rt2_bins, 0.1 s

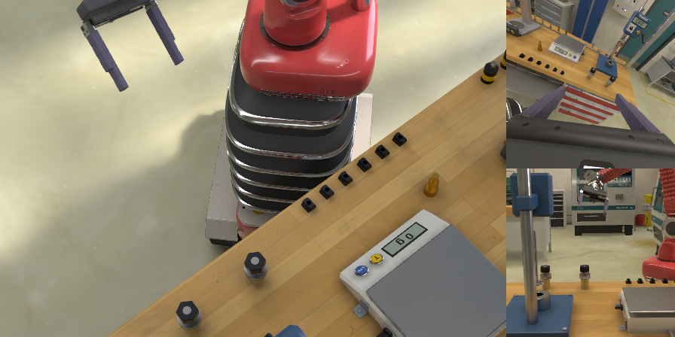R 410 -242 1127, 65 55 -52, 74 -62 27, 123. Camera 1229 110 2255, -48 -10 -87, -13 99 -4

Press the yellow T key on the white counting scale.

0 135 144 124 126 134 125 90
